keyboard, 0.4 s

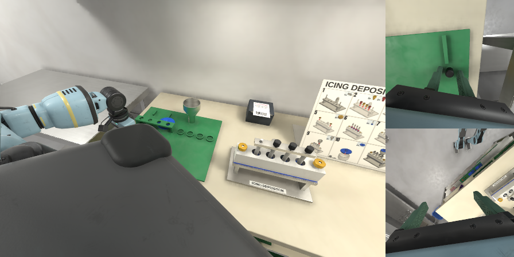R 425 105 -125, 0 100 0, -67 0 75, 110. L -286 507 483, 0 100 0, -81 0 59, 35. Base. Head 48 43. Camera 1409, 0 68 74, 100 0 0

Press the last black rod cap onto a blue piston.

L> x26
